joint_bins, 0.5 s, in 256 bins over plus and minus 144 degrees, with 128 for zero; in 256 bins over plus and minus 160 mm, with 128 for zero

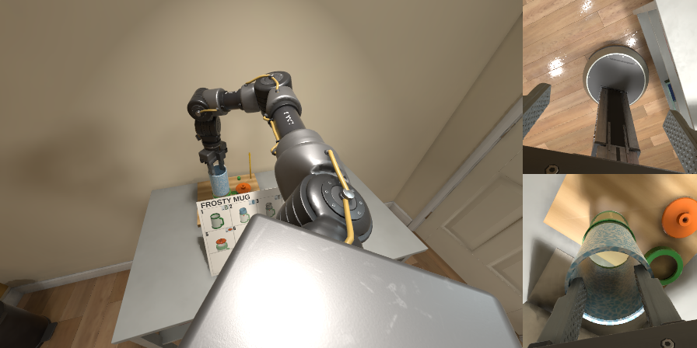R joints 110 63 -122 84 -77 10 115, 489 -564 265, 0 0 -100, -10 -99 0, 47. L joints 137 24 -90 124 -79 46 -165, 361 136 536, 0 0 -100, 0 -100 0, 110. Torso joints 857. Base. Head -67 40. Camera 82 -79 763, 30 -70 -65, -92 -39 0

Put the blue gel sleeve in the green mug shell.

127 129 128 129 129 127 129 118 128 128 128 128 128 128 128 255 128 128 128 128 128 128
